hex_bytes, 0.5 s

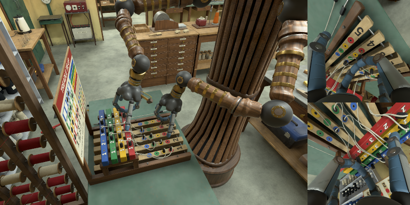R -161 630 696, -36 93 -10, -90 -37 -24, 0, tips 0 -7 165, 123 0 175, -1 7 165, -115 0 177. L 46 738 742, -36 93 -9, 90 37 24, 0, tips 0 7 165, 116 0 177, 0 -8 164, -116 0 177. Base. Camera 853, 0 63 77, 100 1 0

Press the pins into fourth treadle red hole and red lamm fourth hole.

7F98047FD800800800FFF80080080080080080080080080080080080083981F736800800800FFF800800800800800800800800800800800800800800800
